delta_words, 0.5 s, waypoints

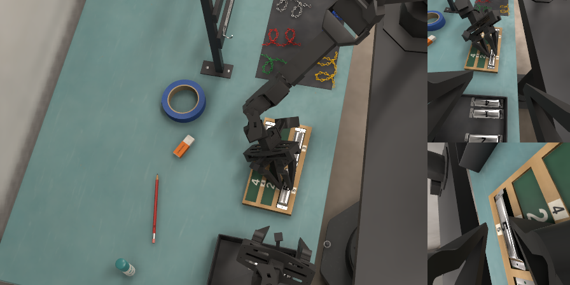R 24 1441 453, 35 64 -68, -73 65 23, 29. L 11 1290 291, 16 71 68, 93 13 -35, 66. Camera 2296, -10 93 36, 99 10 0

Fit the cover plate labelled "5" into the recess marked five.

R left 7 away 6 cw 1 L right 0 tipaway 0
